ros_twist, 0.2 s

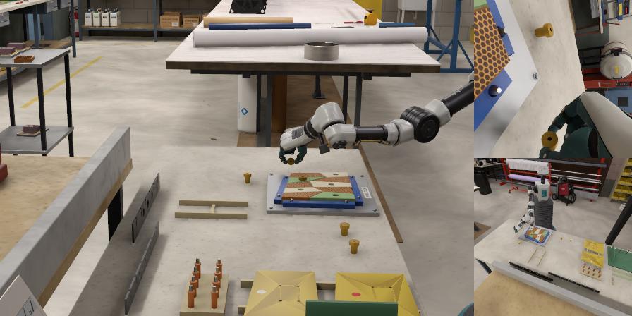R 643 -512 819, -38 -46 -80, 77 -63 0, 9, tips 15 31 124, 16 66 126, 6 44 69, -10 41 61, -21 40 56. Base. Camera 2216 1224 1473, -59 -76 -27, -79 61 1

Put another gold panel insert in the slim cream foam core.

twist: {linear: {x: 0.021, y: 0.075, z: 0.088}, angular: {x: 0.54, y: -0.43, z: 0.38}}
gripper: {position: 0.000}
thumb: {thumb_x: 0.000, thumb_y: 0.000, thumb_z: 0.000}
index: {index_x: 0.000, index_y: 0.000, index_z: 0.000}
middle: {middle_x: 0.000, middle_y: 0.000, middle_z: 0.000}
ring: {ring_x: 0.000, ring_y: 0.000, ring_z: 0.000}
little: {little_x: 0.000, little_y: 0.000, little_z: 0.000}
cmd_vel: {linear: {x: 0.000, y: 0.000}, angular: {z: 0.00}}
